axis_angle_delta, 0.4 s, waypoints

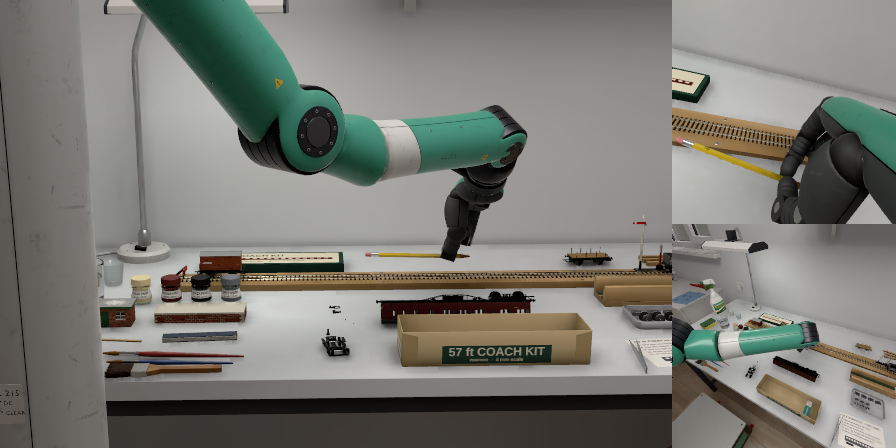R 615 -451 76, 6 25 -97, 96 -27 -1, 0, tips 24 46 132, 28 67 135, 9 54 85. Camera -833 -239 480, 97 -2 -23, -2 -100 -1

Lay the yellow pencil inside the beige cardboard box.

position: -9.3 -2.7 3.8; rotation: -0.90 -0.24 0.35 13.5; thumb: 0.0 0.1 -0.1; index: 0.0 -0.2 -0.1; middle: 0.0 0.0 -0.1
